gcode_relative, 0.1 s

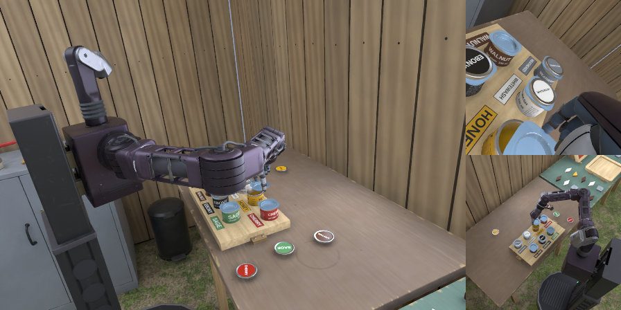R 430 -251 920, 0 -1 -100, 35 94 -1, 38, tips 12 4 104, 13 73 105, 5 37 60, -8 34 53, -18 33 49. Base. Camera -130 -945 1374, 52 77 -36, 79 -59 -12

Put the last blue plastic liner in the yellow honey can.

G91 G1 X-2.4 Y4.6 Z-3.2 A0.4 B-0.2 C1.0 S35.6
